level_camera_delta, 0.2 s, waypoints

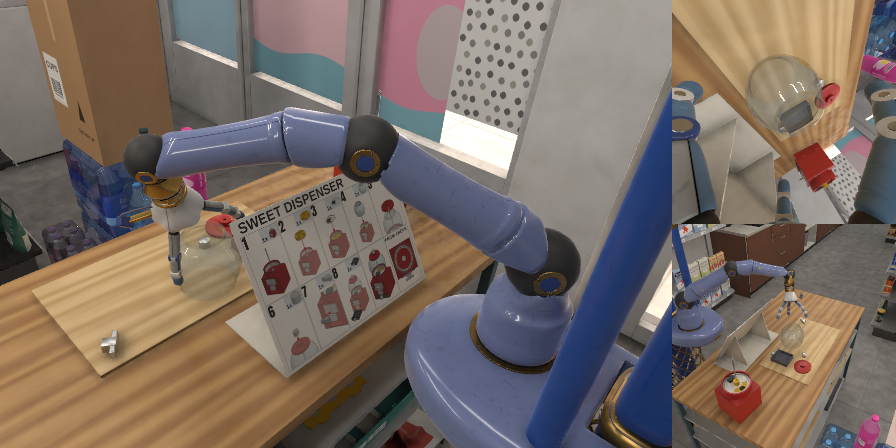R -245 590 813, 6 88 47, 11 -47 88, 142, tips 0 -96 138, 83 48 138, -83 48 138. Base. Camera 766, 3 56 83, 100 -5 0

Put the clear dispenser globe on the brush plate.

R499505504t500500500i500500500m500501500 B500500500
